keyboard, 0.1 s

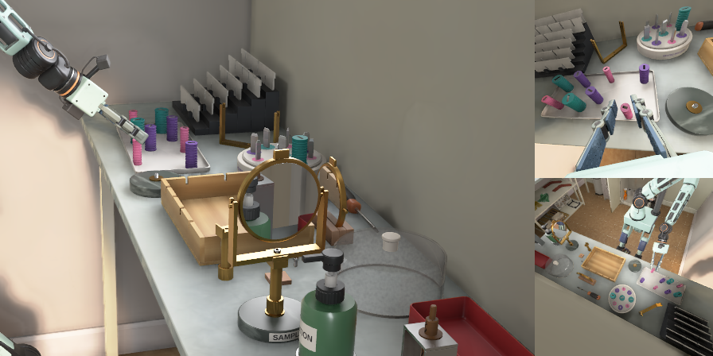R -274 598 1877, 65 66 38, 52 -1 -86, 32. Base. Camera 678, 1 35 94, 100 -3 0

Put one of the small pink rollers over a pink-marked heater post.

> f3
